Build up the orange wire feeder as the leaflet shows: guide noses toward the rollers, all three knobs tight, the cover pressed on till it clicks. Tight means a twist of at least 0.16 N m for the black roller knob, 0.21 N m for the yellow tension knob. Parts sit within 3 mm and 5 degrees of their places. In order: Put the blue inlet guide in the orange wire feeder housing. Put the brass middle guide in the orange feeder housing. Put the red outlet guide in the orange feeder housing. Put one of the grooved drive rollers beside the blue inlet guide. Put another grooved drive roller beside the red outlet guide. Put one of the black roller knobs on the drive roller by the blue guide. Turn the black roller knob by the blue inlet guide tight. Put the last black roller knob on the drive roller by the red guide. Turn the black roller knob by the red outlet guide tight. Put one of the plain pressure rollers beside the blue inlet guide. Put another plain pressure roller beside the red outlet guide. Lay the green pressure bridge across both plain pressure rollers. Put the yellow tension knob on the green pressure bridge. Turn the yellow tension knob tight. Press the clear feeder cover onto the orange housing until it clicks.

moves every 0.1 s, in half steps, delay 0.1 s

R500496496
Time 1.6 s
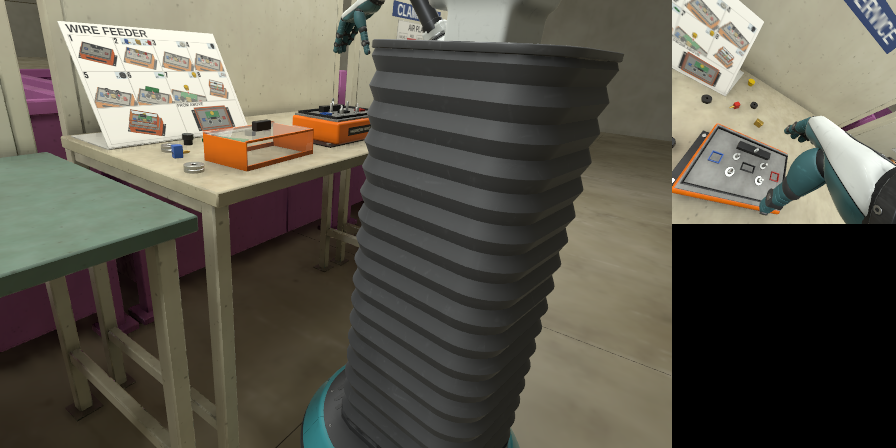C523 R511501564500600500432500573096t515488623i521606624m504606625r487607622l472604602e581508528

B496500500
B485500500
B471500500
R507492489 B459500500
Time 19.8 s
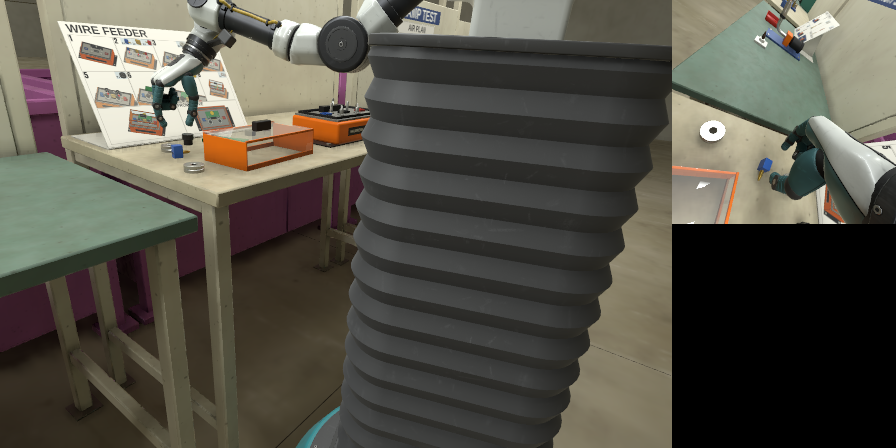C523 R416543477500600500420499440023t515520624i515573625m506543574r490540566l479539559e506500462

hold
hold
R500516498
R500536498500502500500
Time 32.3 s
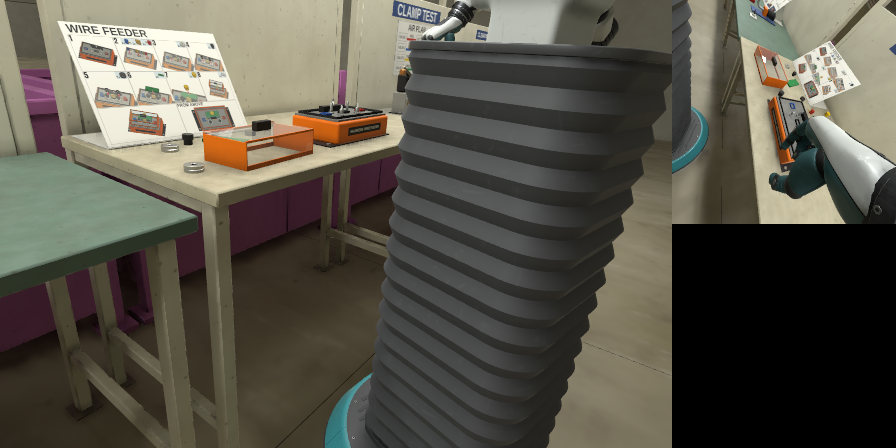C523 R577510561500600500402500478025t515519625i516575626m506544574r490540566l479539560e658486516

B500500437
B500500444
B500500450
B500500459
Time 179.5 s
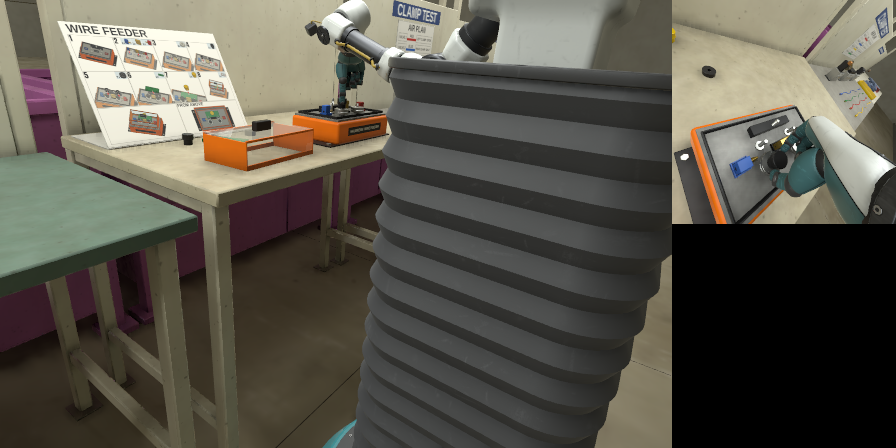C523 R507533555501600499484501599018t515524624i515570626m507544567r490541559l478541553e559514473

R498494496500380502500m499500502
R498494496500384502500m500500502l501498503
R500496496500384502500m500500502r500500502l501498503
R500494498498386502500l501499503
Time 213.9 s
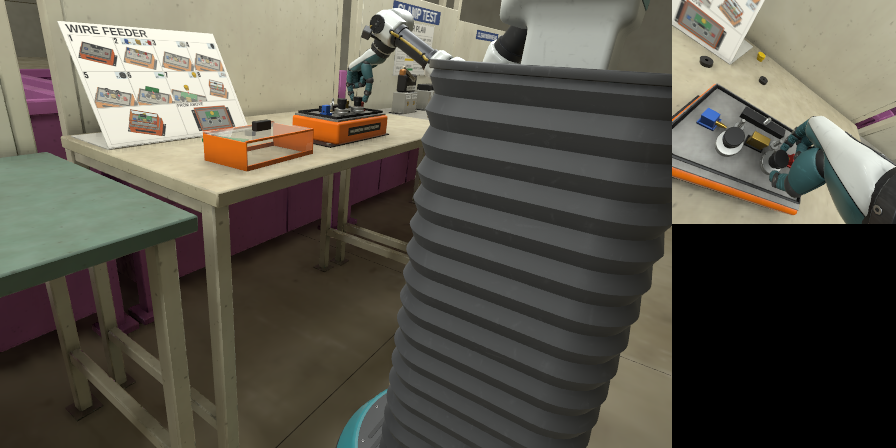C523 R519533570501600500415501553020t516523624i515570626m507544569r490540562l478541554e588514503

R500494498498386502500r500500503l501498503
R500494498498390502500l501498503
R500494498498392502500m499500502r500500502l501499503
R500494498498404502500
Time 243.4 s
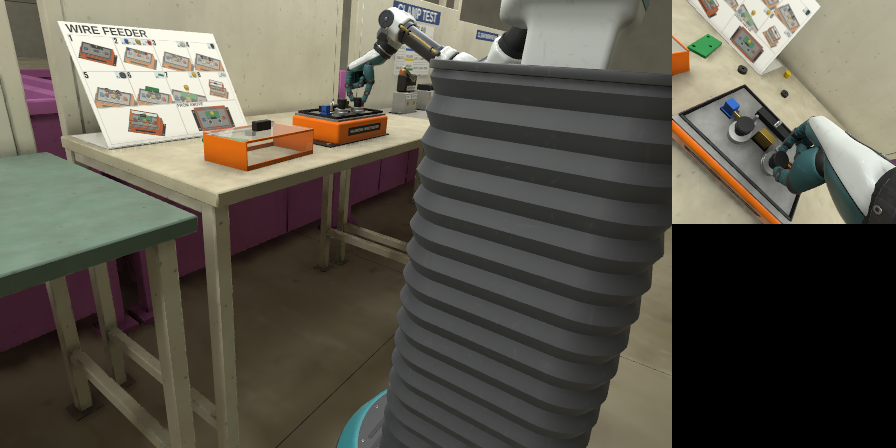C523 R519534571500600499413501549009t513530624i517565625m506543565r490541558l479540553e589513505

R500496498500532500500
R500496498502530500500
R500496498502530500500m500501499r500501499l500501499
R500496498500530498500t510532486i503471487
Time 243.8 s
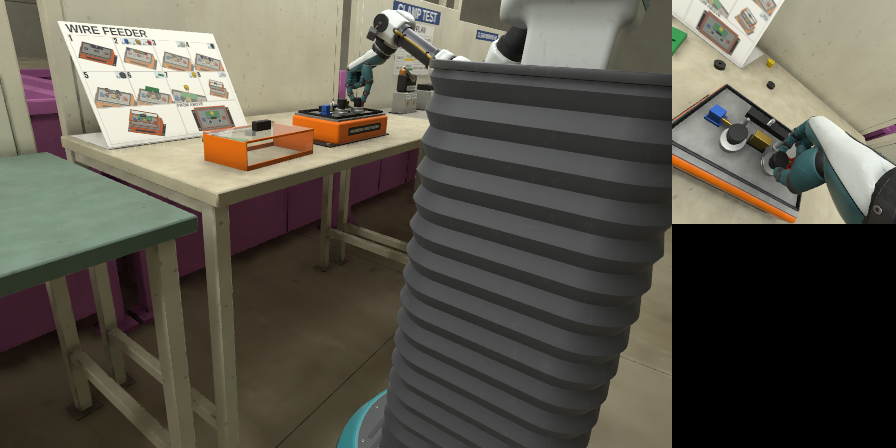C523 R519534570500600499424500565009t511530624i517565625m506544563r490541557l478541552e587515500

R500496498500524498500
R502496498500516500500t513532486m500501499r499502499
R502494498502512500500
R500494498502512500500
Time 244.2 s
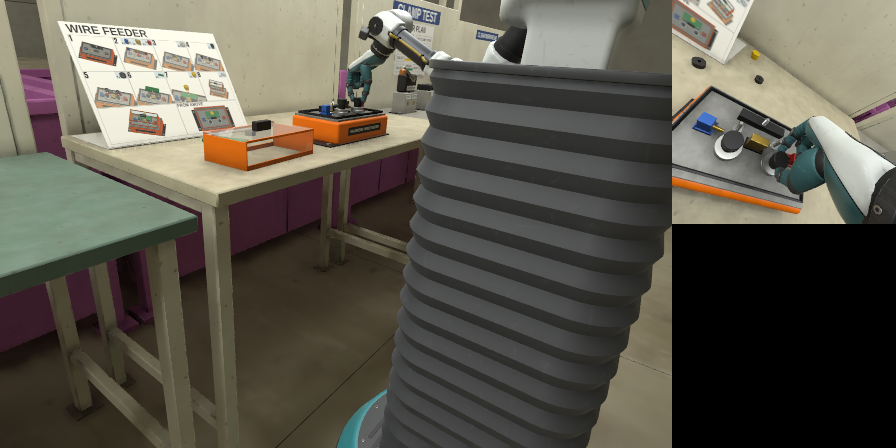C523 R519534571500600500434500575009t511530624i519564625m506545562r490543556l478542551e585516498

R500496498500512500500
R500496498500510500500t515532486
R500494498500510498500
R500494498500512498500
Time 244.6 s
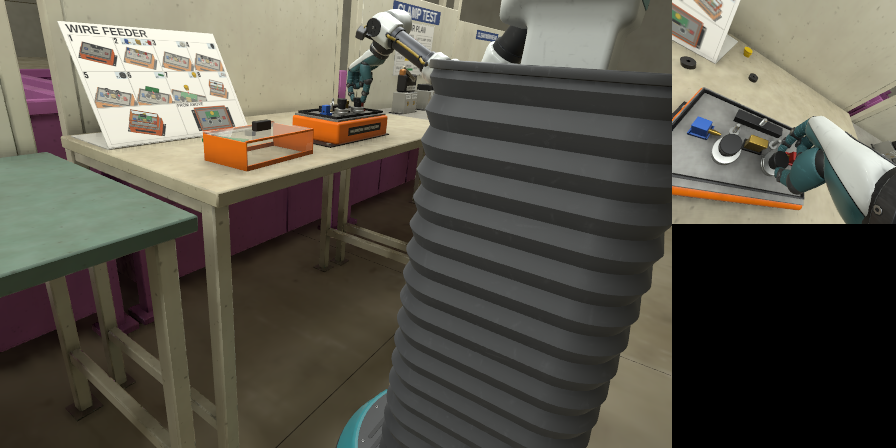C523 R519534571500600500438500579009t511530624i519564625m506545562r490543556l478542551e583516497

R500496498500512500500t516532486
R500496498500512500500
R500496496500496500500
Rt517533485
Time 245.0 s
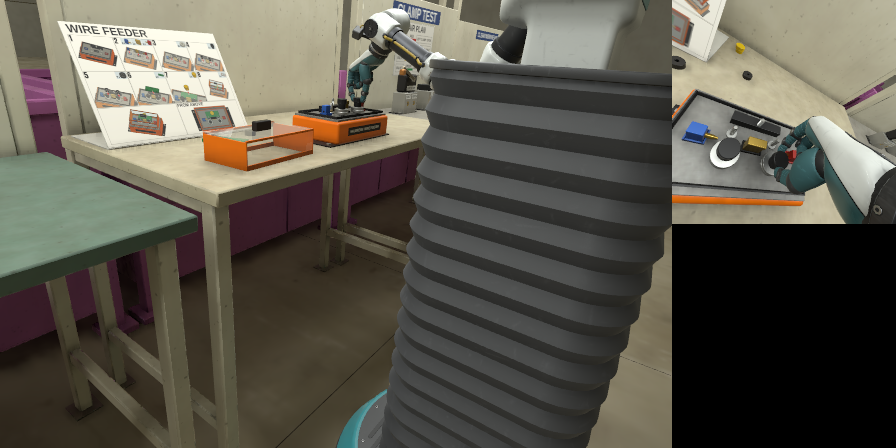C523 R519534571500600499440500580010t512530624i519565625m506545562r490543556l478542551e582516496

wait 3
Rt509517495i499484495
Rt500499500i500499500
R500494496t500498500i500502500
R502492498t501496500i501504500
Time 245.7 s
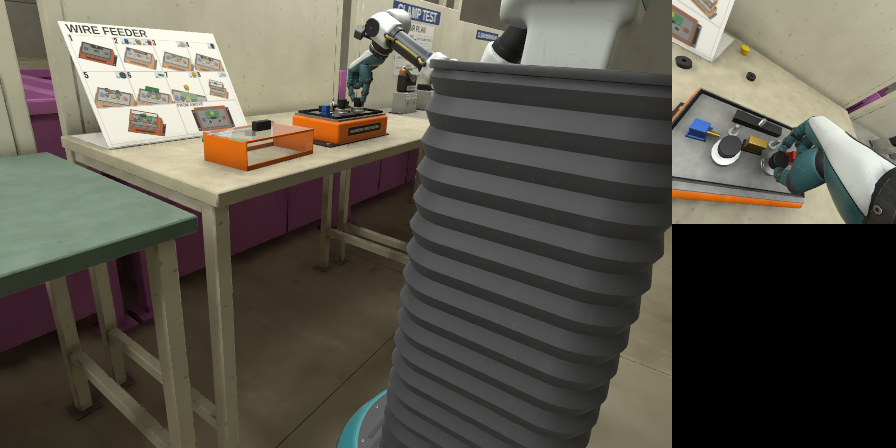C523 R519534570500600499440500580012t511528624i519566626m506545562r490543556l478542551e583516497

R502474498t502488500i500511500m500499503r500499502l500499501
R502454500502502500500t503485500i498516500m500499506r501496503l500500503
R507438515502508500500t502490500i497509500m500500507r500499505l500499504
R514438529500514500500t502496500i497502500m500500506r500499504
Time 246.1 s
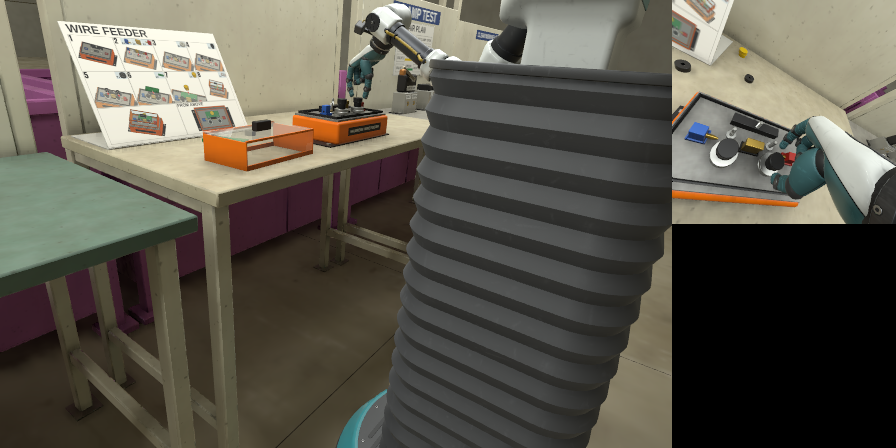C523 R520526572500600500442500581033t514514624i517581626m506544568r490540559l478541554e581514499

R517458538500518500500m500500505r500501505l501498504
R515482533500516500500m500499504
R508494519500510500500r500500503l501499503
R504496504r500500502
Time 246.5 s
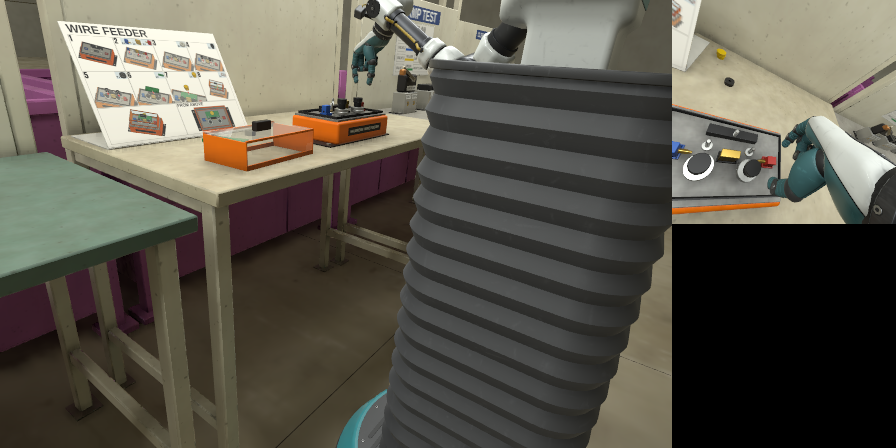C523 R522521579500600499451500587032t515514624i516579626m506543573r490541564l479539558e580510504

Rm500500501
Ri499500500r500499501l500500501
hold
B503499504
B510498517
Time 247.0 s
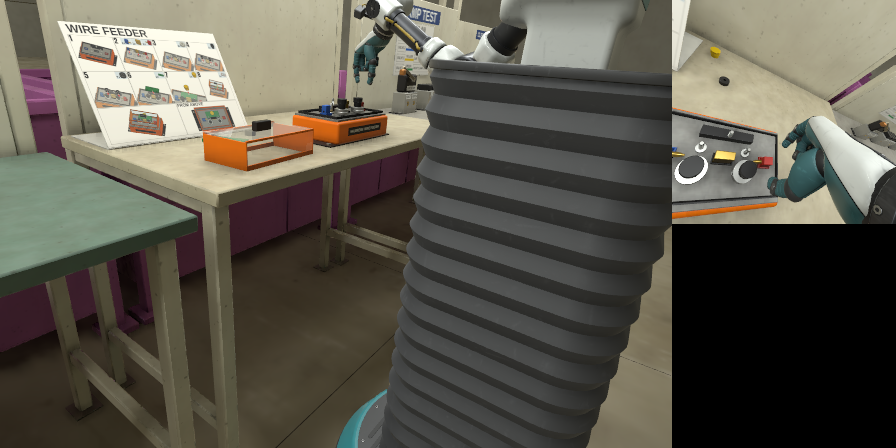C523 R522521579500600500451500587032t515514624i515579626m506543574r490540566l478539560e580510505

B520497534
B530496549
B537495560
B539494565
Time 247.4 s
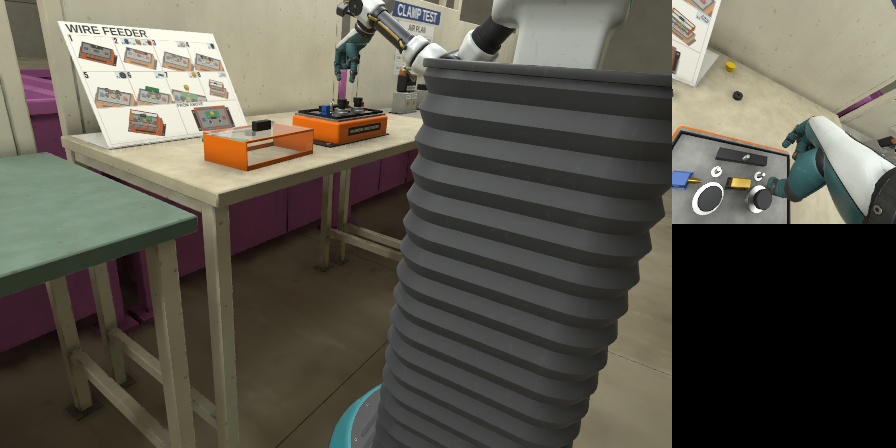C523 R498521577499600500441500581032t515514624i515579626m506543574r490540566l478539560e559510512

B539494564
B535495558
B528496548
B519497534
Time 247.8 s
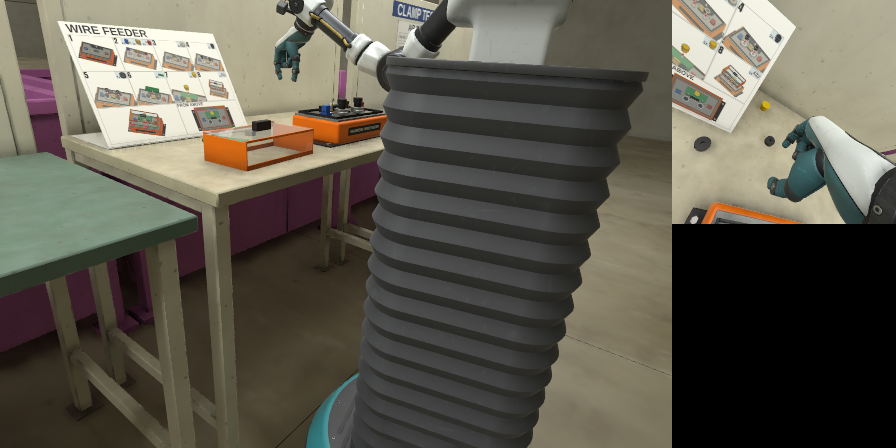C523 R457522571500600499427501569032t515514624i515579626m506543574r490540566l478539560e533510517

B509499516
hold
hold
R502496498
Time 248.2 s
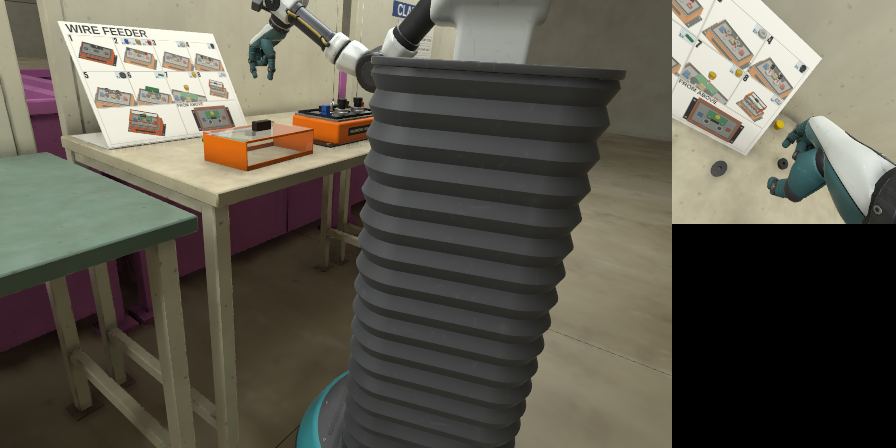C523 R449521568500600500424500565032t515514624i515579626m506543574r490540566l478539560e529511517

hold
hold
hold
hold
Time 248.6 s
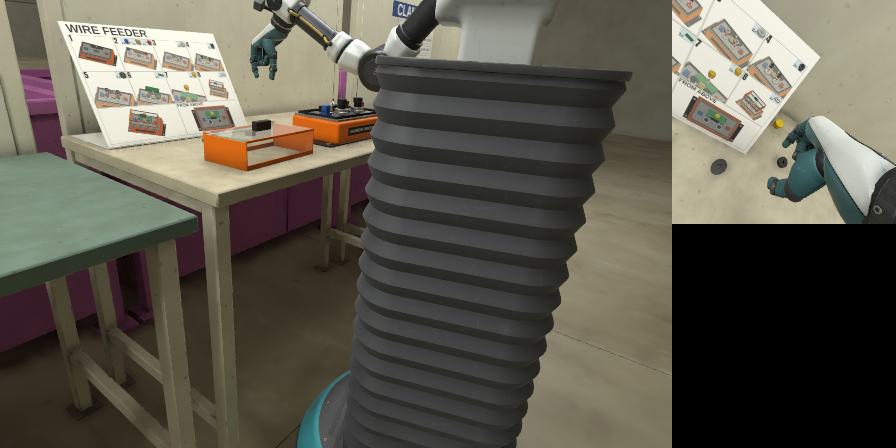C523 R449521568500600499424500565032t515514624i515579626m506543574r490540566l478539560e529510517

hold
hold
hold
R501510512500506500500
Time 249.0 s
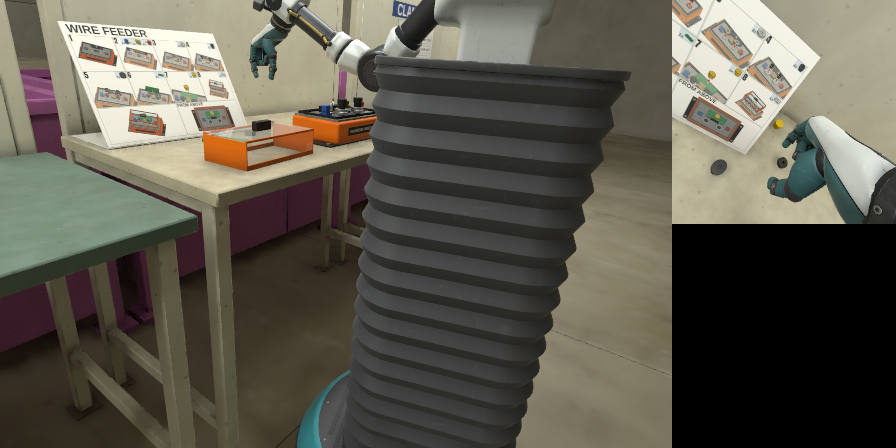C523 R449521568500600500424500565032t515514624i515579626m506543574r490540566l478539560e529510517

R502524526500512500500
R502540544500518500500
R503550556502524500500
R503556562502528500500
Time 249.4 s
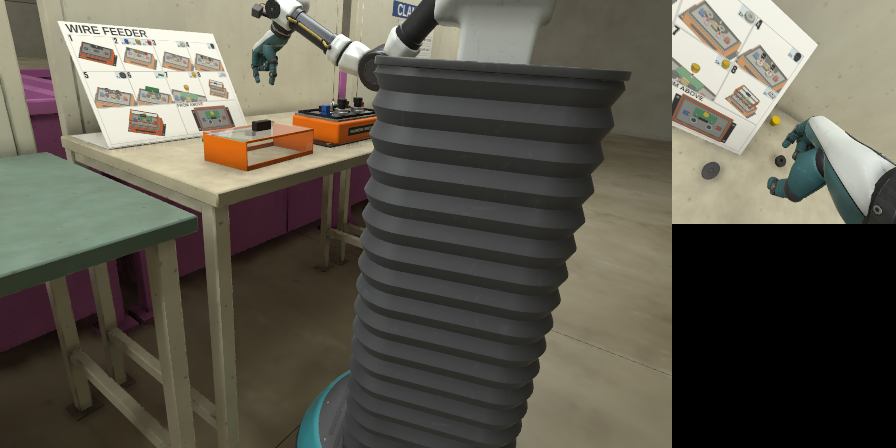C523 R449529577500600499433501574032t515514624i515579626m506543574r490540566l478539560e529509519

R503556560502526500500
R503554560502526500500
R503550556502524500500
R502540546502520500500
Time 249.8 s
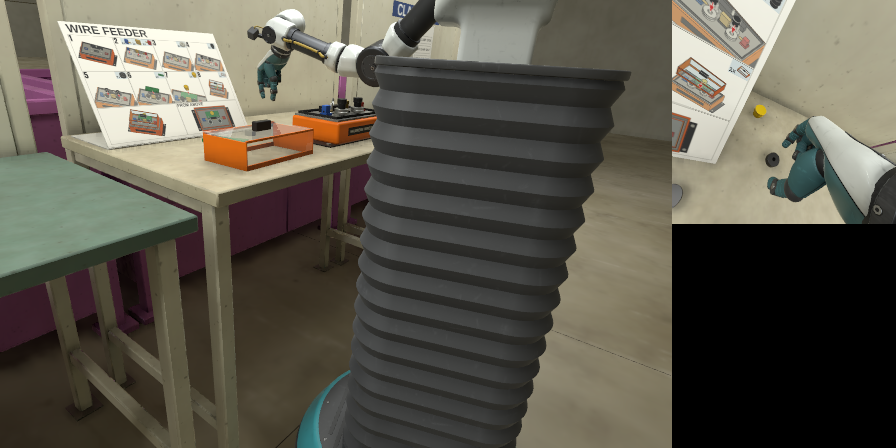C523 R450540588500600499446501584032t515514624i515579626m506543574r490540566l478539560e526506522

R501528530502514500500
R503512514502508500500
R502502502
R502496498
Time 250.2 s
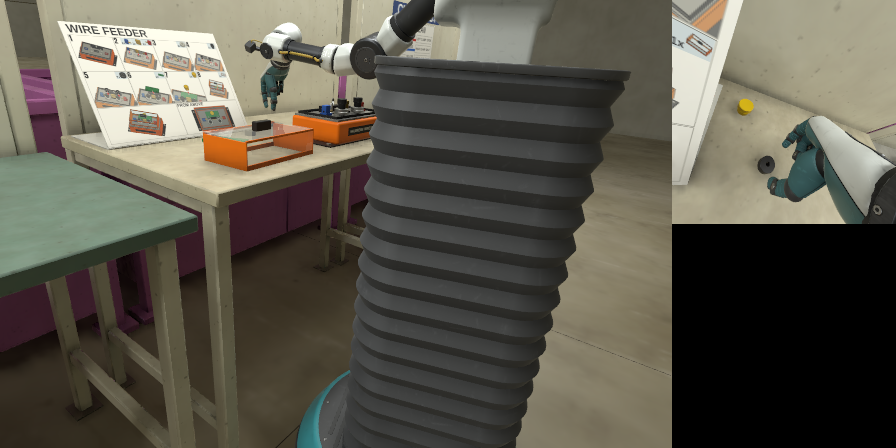C523 R450546595501600500454500589032t515514624i515579626m506543574r490540566l478539560e524503523

hold
hold
R502516498
R500536498
R500546496
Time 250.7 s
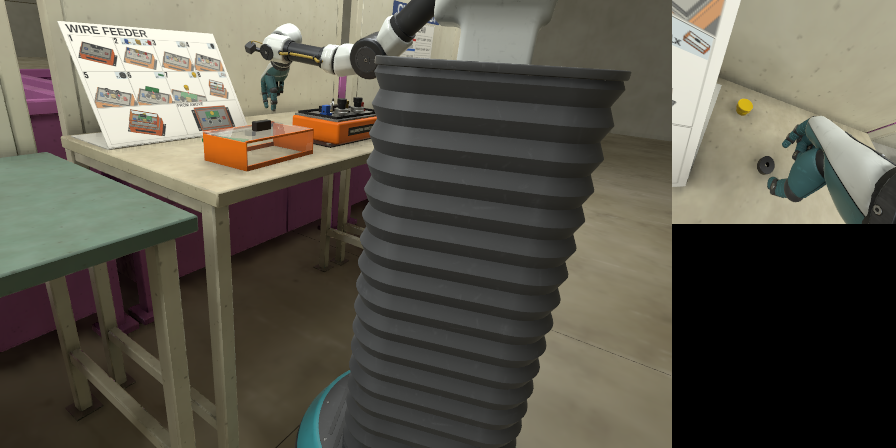C523 R450549595501600500454500589032t515514624i515579626m506543574r490540566l478539560e524503522

R500540496500502502500
R502534496
R502522498
R502510498
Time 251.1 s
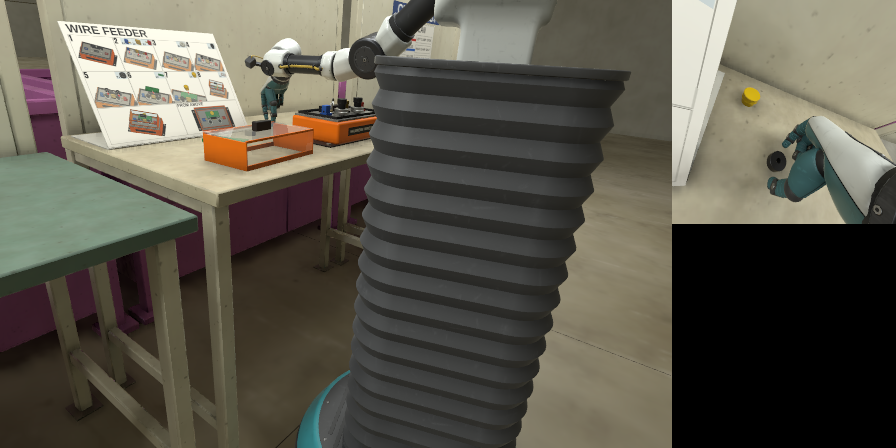C523 R450558595500600500454500589032t515514624i515579626m506543574r490540566l478539560e523503521

hold
hold
hold
Rt500505500i500495500
hold
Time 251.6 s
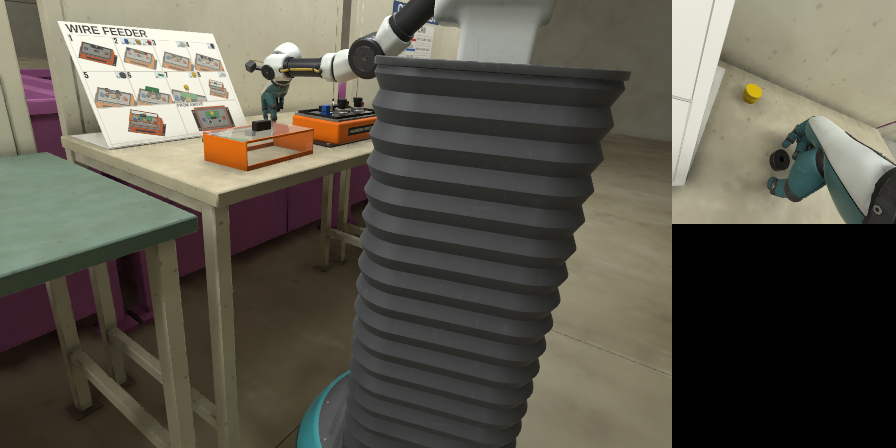C523 R450558595500600500454500589031t515515624i515578626m506543574r490540566l478539560e523503521

Rt500505500i500494500
Rt500504500i500493500
Rt500504500i500493500
Rt500504500i500493500
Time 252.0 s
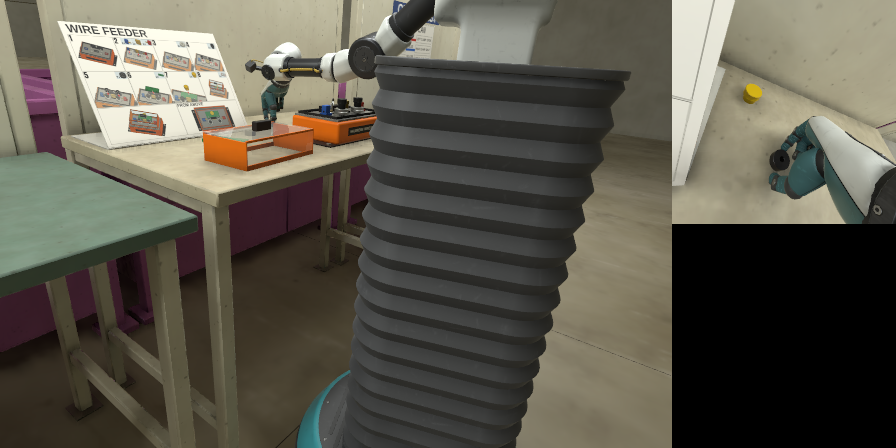C523 R450558595500600500454500589020t515521624i515569626m506543574r490540566l478539560e523503521

Rt500504500i501493499
Rt500504500i501492499
Ri500495499
Rt501510498i501489497m500500498r500501498l501500498
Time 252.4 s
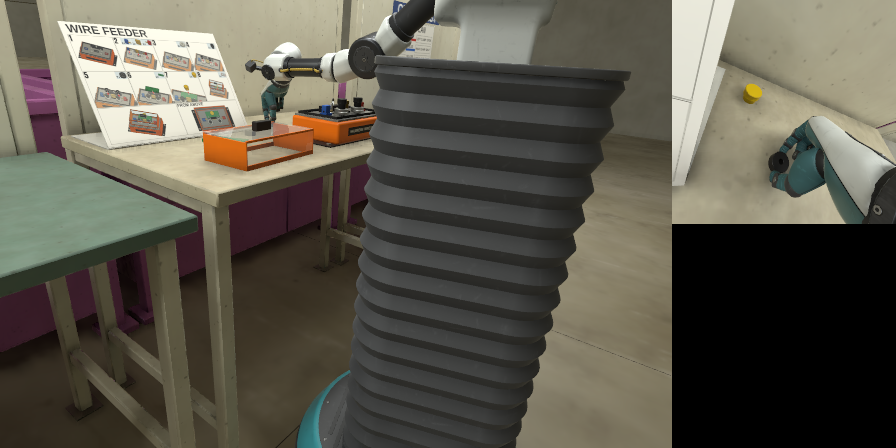C523 R450558595500600500454500589017t515522625i515566626m506543574r490540566l478539560e523503521

Rt501517496i502484495m500500497r500500497
Rt502518495i503483494m500500497r500500497l501500497
Rt501519495i503482494m500500497r500500497
Rt501515496i503484495m500500497r500500497l501500497
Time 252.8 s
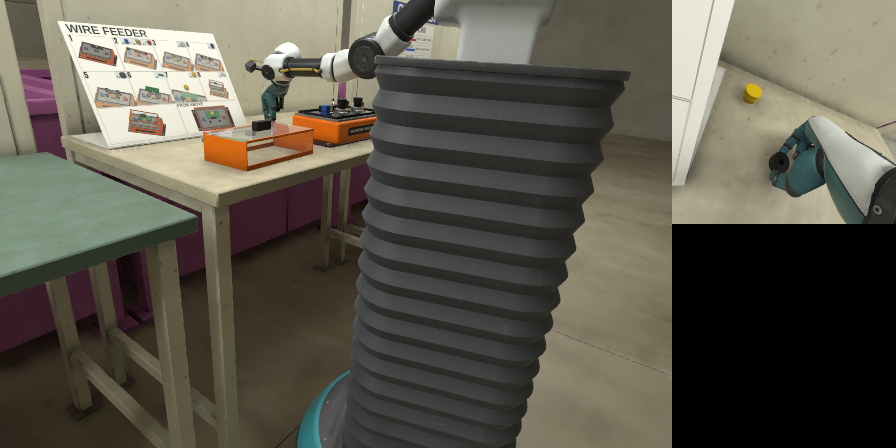C523 R450559595500600500454500589015t515524624i515565625m506543570r490540562l479539556e523503521

R502482498t500510498i501490498m500500497r500500497
R502464498t500508498i500492498m500500497r500500497l500500498
R510440501502506500500m500500497r500501497l500500498
R526424502500516500500i501491498m500500497l500501498
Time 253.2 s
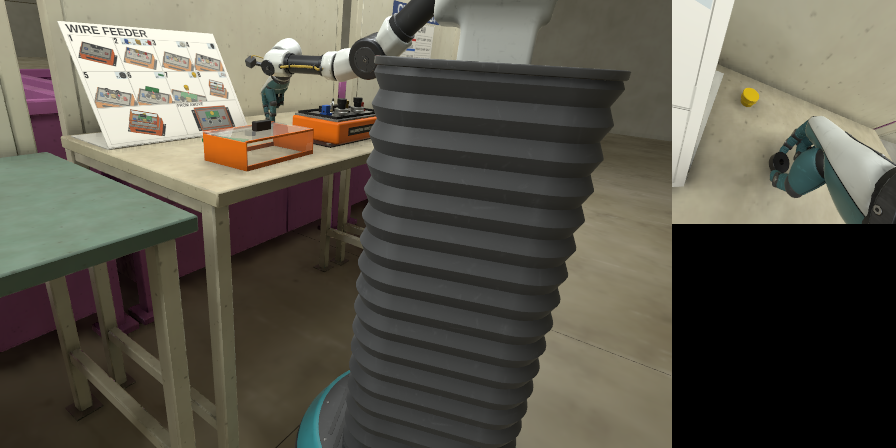C523 R451551595500600501457499590016t515523624i515565626m507544566r491541558l479539553e524504522

R541420508500526500500t501511498i502489497m500500497
R551432510500532500500t501513498i502487497m500501498r499501499l500501499
R555446513500534500500t501514497i502486496m500501498r499501499l500501499
R555452513500534500500t501516496i502484495
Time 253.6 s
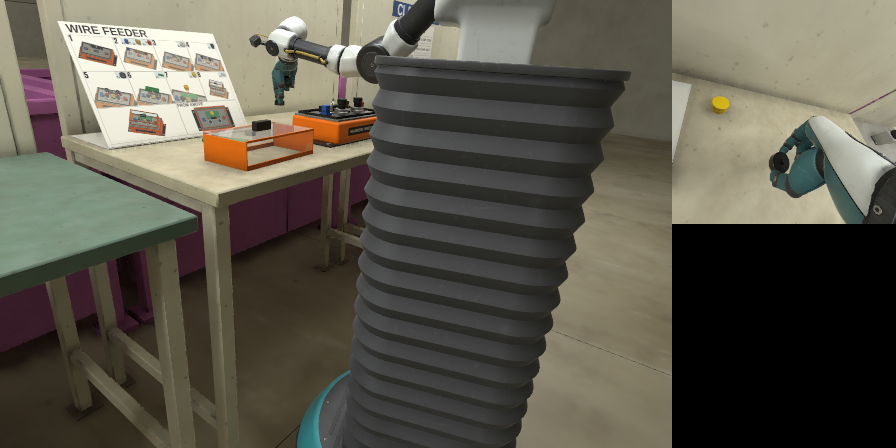C523 R461538598499600501478499598016t515523624i515565626m507544563r490542557l479541552e530506525

R555456513500534498500t502518496i503483495m500501499r500501499l500501499
R555458513498534498500i503482494
R555458513498536498500r500501499
R555460511500536500500t501518495
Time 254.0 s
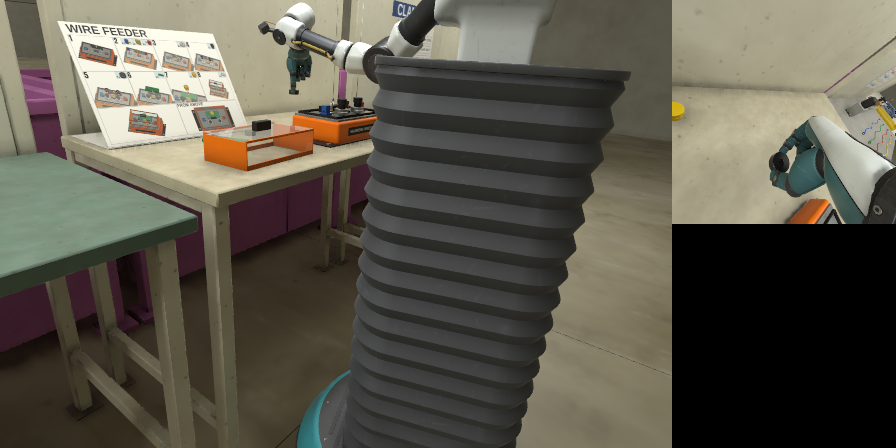C523 R471531600500600500500500600016t516524624i515565626m507545563r490542556l478542551e533505528

R555458513500534500500
R553460513500532498500
R545464510500528498500
R534472505500522500500
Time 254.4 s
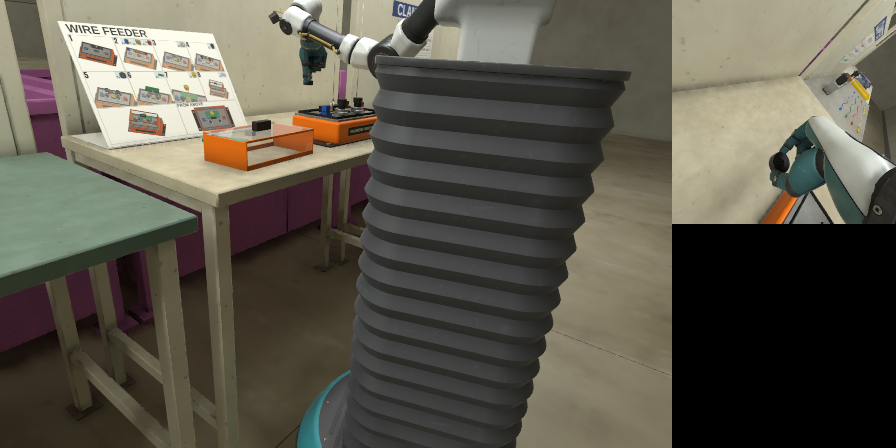C523 R482524603500600501523499597016t515524624i515565626m507545563r490543556l478542551e536504532

R522480504500514500500
hold
R504494498
hold
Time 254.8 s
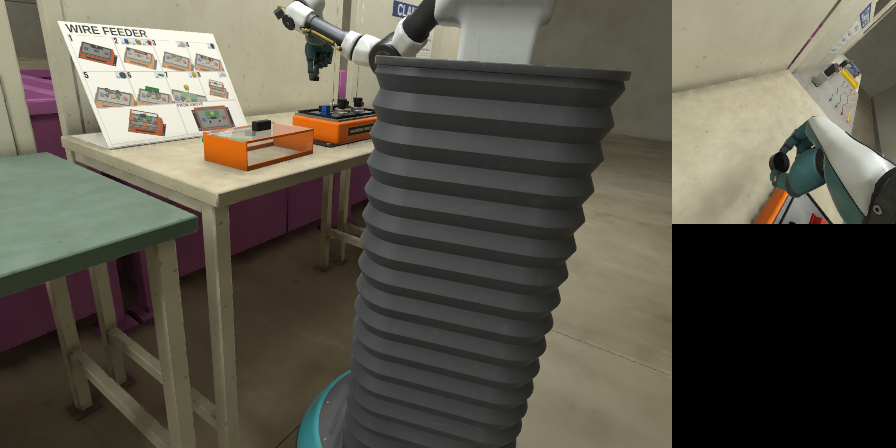C523 R484522604500600500529500596016t515524624i515565626m507545563r490543556l478542551e537503533

hold
B501503498
B502510493
B504521485
B507533478
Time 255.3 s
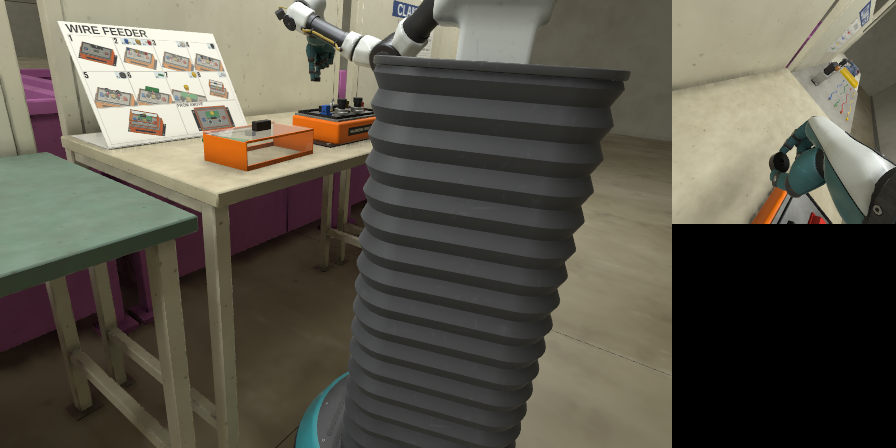C523 R487522602500600500532500595016t515524624i515565626m507545563r490543556l478542551e536503530

B509543471
B511552465
B513558461
B515563458
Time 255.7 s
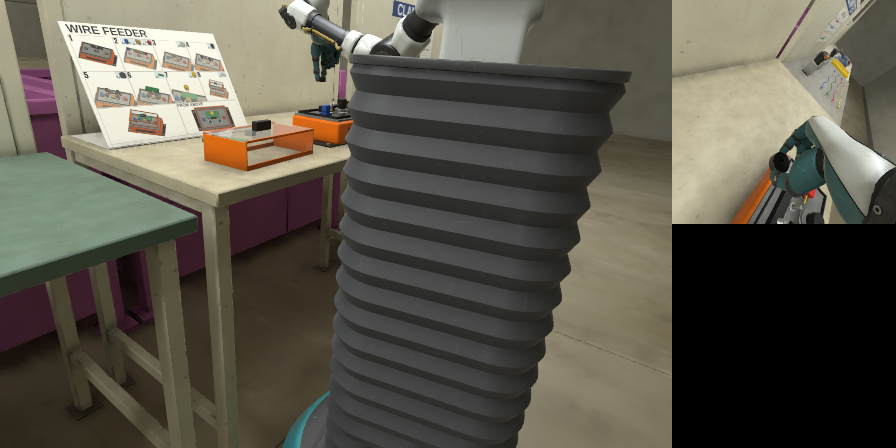C523 R492521587500600501542499591016t515524624i515565626m507545563r490543556l478542551e534503512

R500498500 B515564457
B515564456
B514560458
B513557461
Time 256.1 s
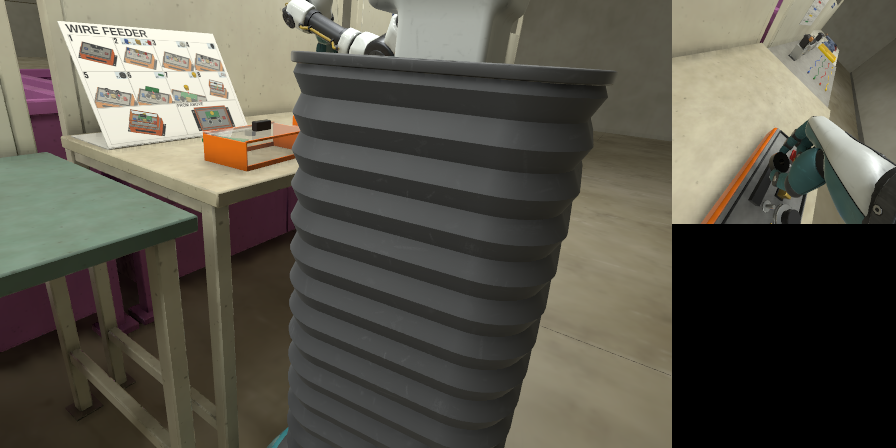C523 R497521573500600501552499586016t515524624i515565626m507545563r490543556l478542551e530503492

B511551465
R500496498500502500500 B509542471
B507533477
B505521486
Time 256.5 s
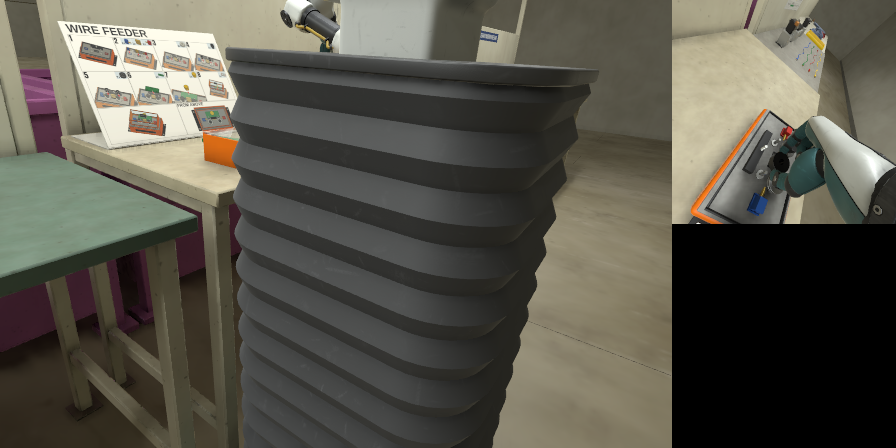C523 R499522560500600500561499580016t515524624i515565626m507545563r490543556l478542551e525503478

B502510493
hold
hold
hold
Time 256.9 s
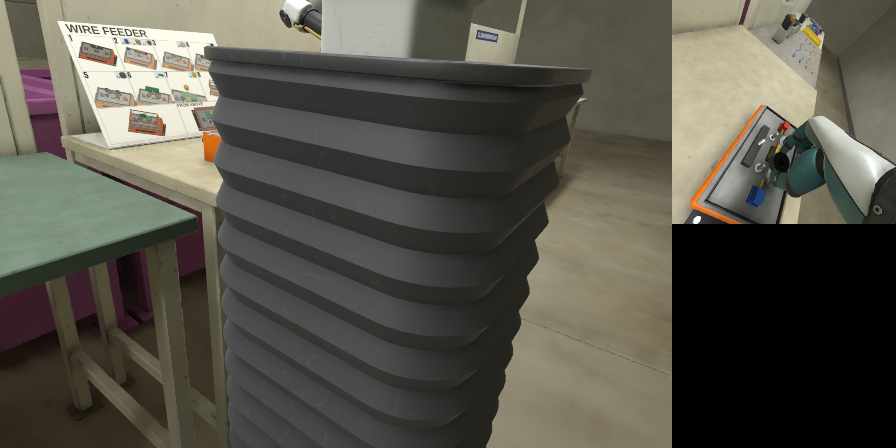C523 R501522561500600500561500579016t515524624i515565626m507545563r490543556l478542551e525503476

hold
hold
hold
hold
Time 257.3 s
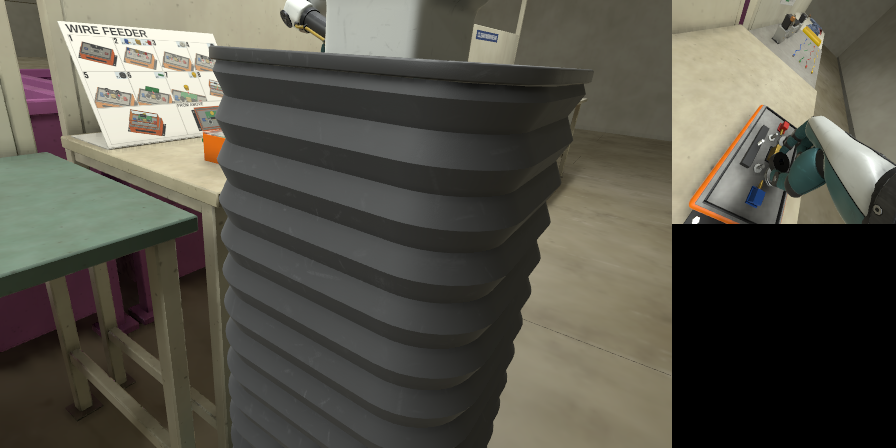C523 R500522560500600500561500579016t515524624i515565626m507545563r490543556l478542551e524503475

hold
R502512502
R500528504
R500538504
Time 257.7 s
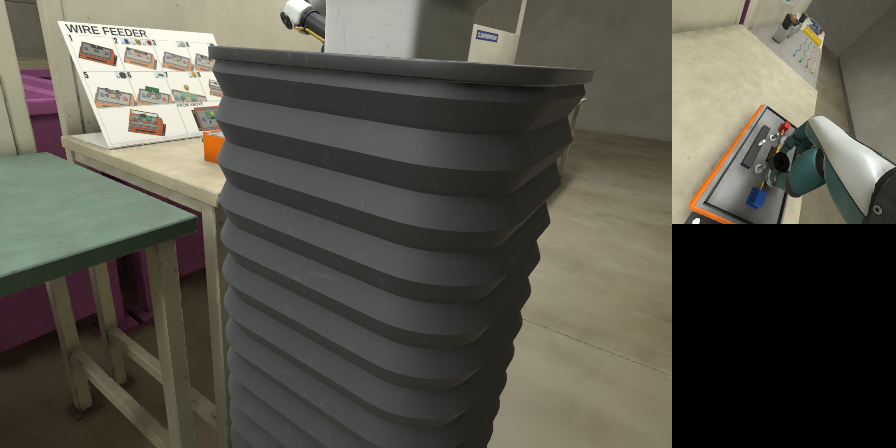C523 R500525561500600500561500579016t515524624i515565626m507545563r490543556l478542551e524503475

R500534502
R500528500
R500518498
R500508498
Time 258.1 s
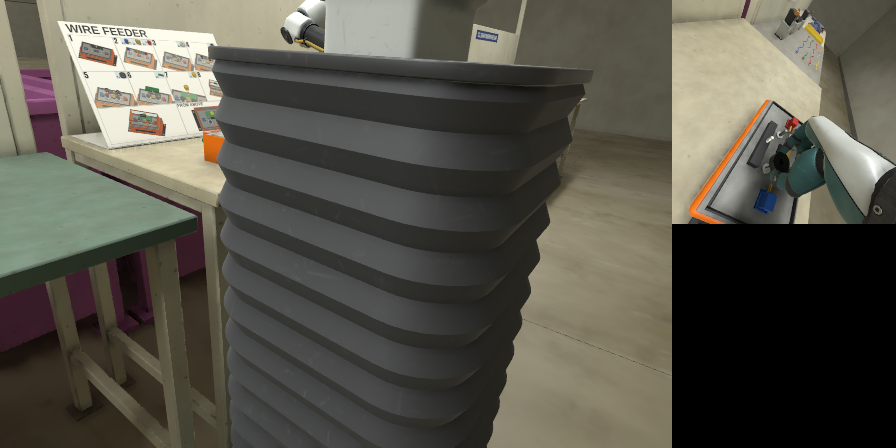C523 R500532561500600500561500579016t515524624i515565626m507545563r490543556l478542551e524505474

hold
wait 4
R500496496500500502500
R500498496
R500502496
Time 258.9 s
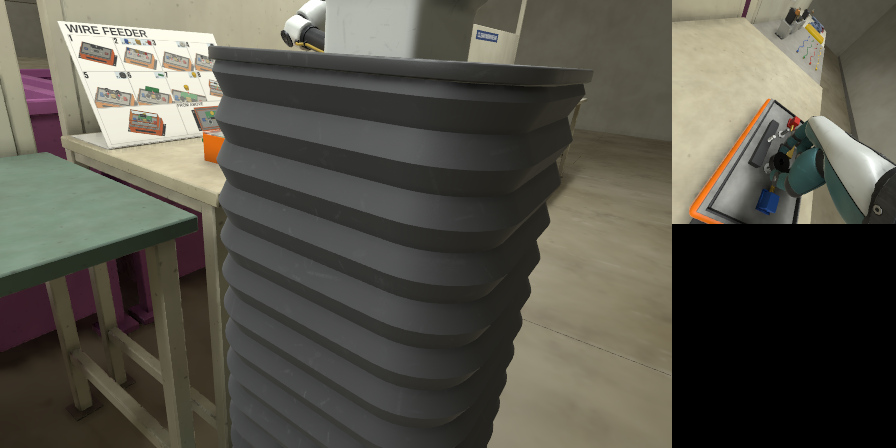C523 R500533561499600500561500579016t515524624i515565626m507545563r490543556l478542551e524505474

R500506496
R500506496
R500506496
R500510496
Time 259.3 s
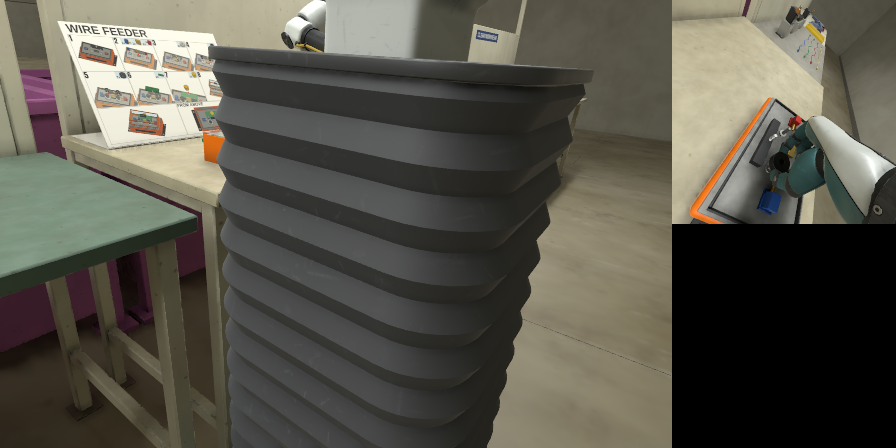C523 R500534561499600500561500579016t515524624i515565626m507545563r490543556l478542551e524505473

R500496498
R500494496
hold
hold
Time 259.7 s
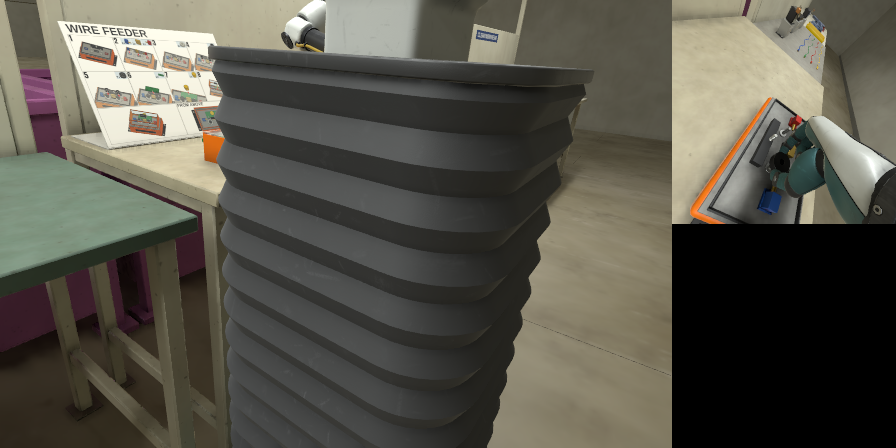C523 R500534562499600500561500579016t515524624i515564626m507545563r490543556l478542551e524505473

hold
hold
R500488496
R500484496500500498500
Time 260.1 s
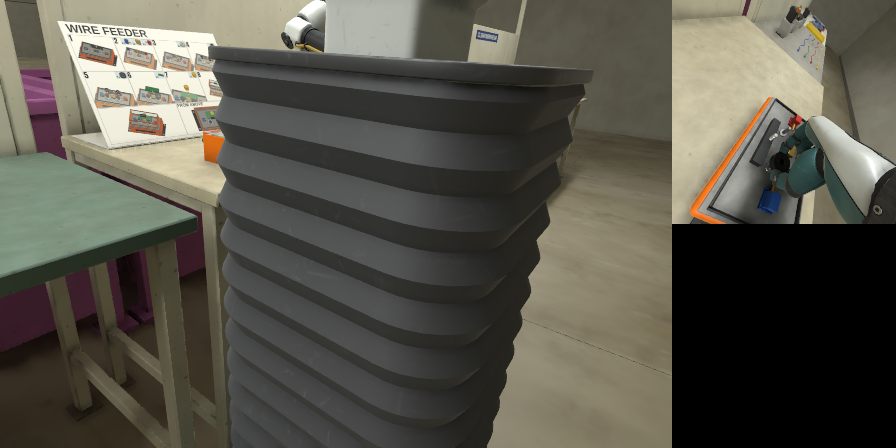C523 R500534561499600500561500579016t515524624i515565626m507545563r490543556l478542551e524505473

R500484498
hold
hold
hold
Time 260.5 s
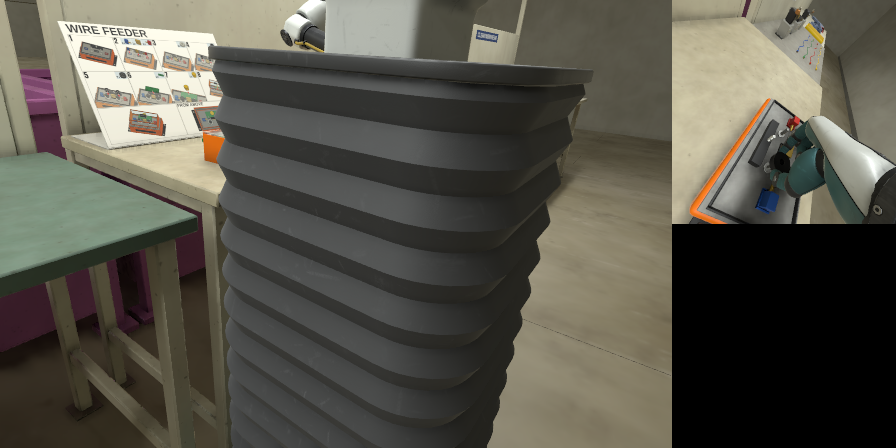C523 R500532561500600500561500579016t515524624i515565626m507545563r490543556l478542551e524505474

R500496496
R498498496
R496502496
R496504498
R498506498
R500506498
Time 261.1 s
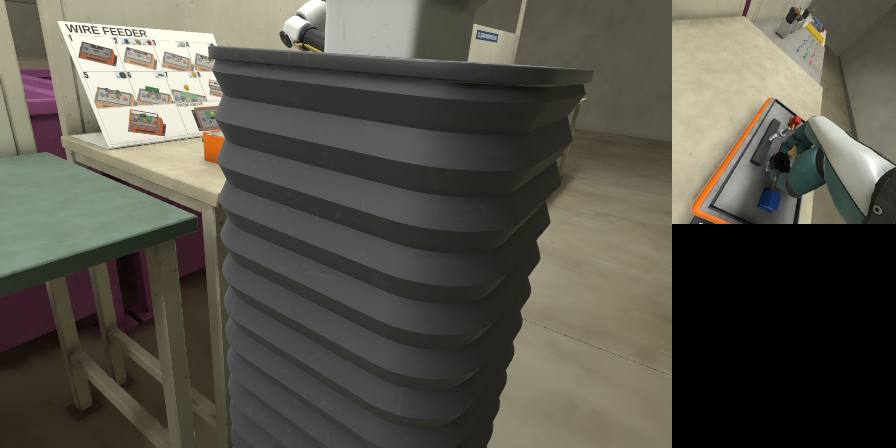C523 R499534561500600500561500579016t515524624i515565626m507545563r490543556l478542551e523505473

R500506496
R500506496
R500506496
R500508496
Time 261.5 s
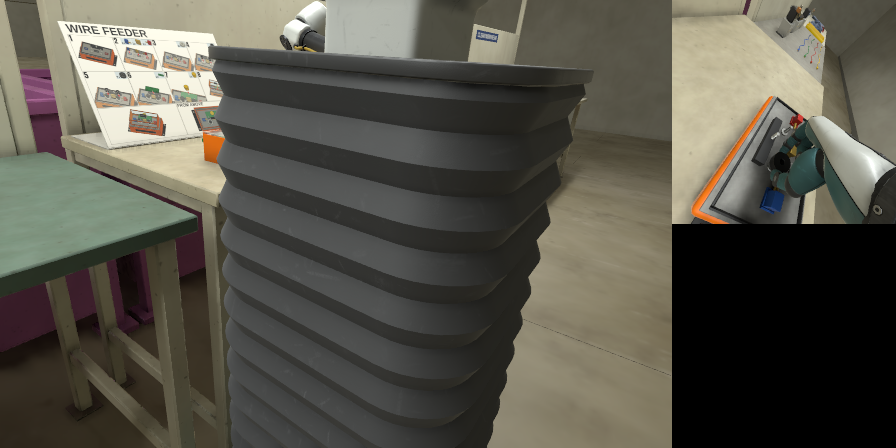C523 R499536561500600500561500579016t515524624i515565626m507545563r490543556l478542551e523506473

R500508498
R500506498
R498506498
R500508498
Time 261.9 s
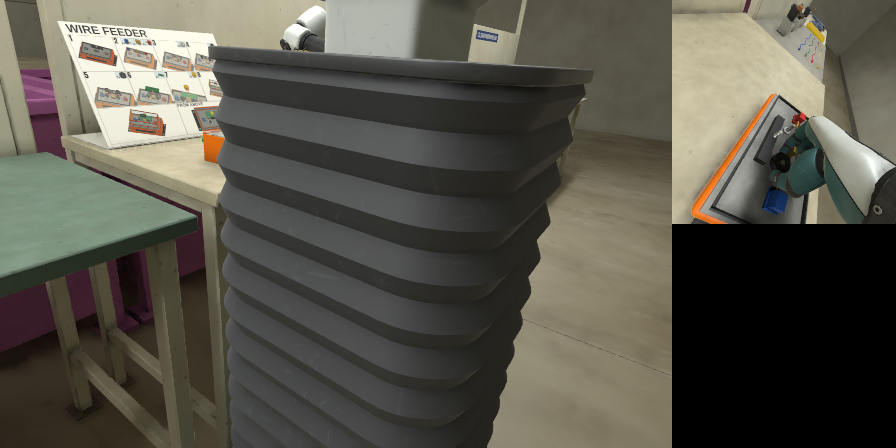C523 R499538561500600500561500579016t515524624i515564626m507545563r490543556l478542551e523506472

R500508498
R500506498t504518496
R500504498
hold
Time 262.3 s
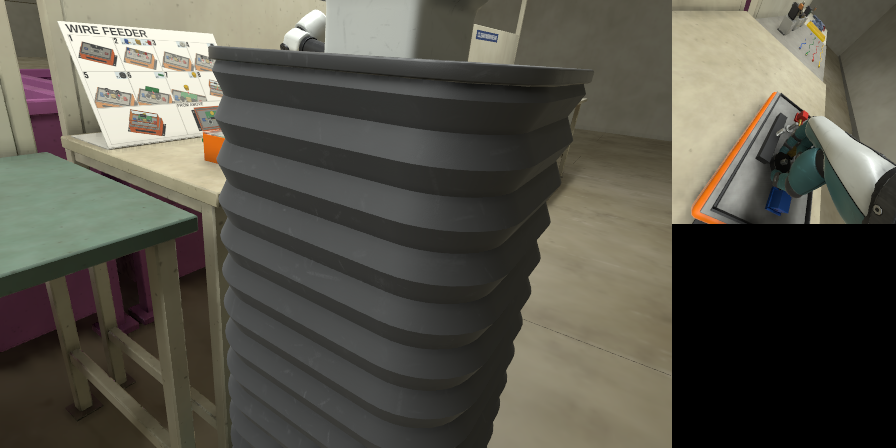C523 R499540561500600500561500579016t515524624i515564625m507545563r490543556l478542551e523506472

hold
R498498498t502514497i502487497
Rt500505499i500496499
Rt500499500i500501500
Rt500497500i500503500
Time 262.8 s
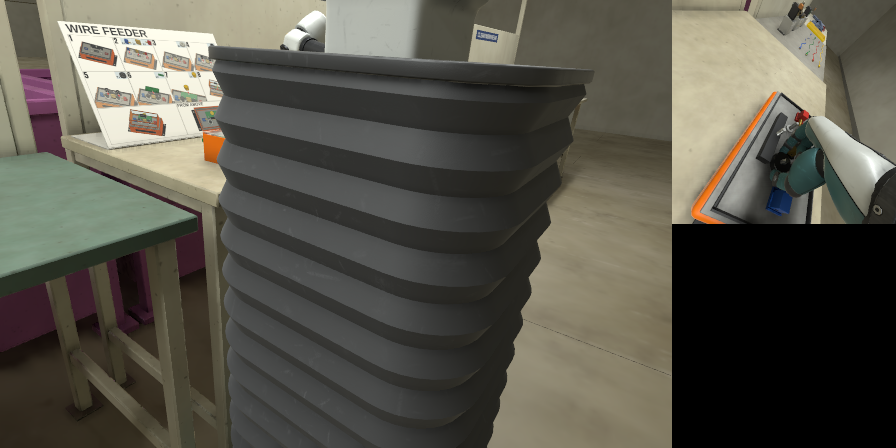C523 R499540561500600500561500579017t515523624i515566626m507545563r490543556l478542551e523506472

Rt500495500i500504500
Rt500494500i500509500m500499505r500500503l500500503
Rt500498500i500506500m500498507r500499504l500499503
Rt500501500m500498507r500498507l501498506
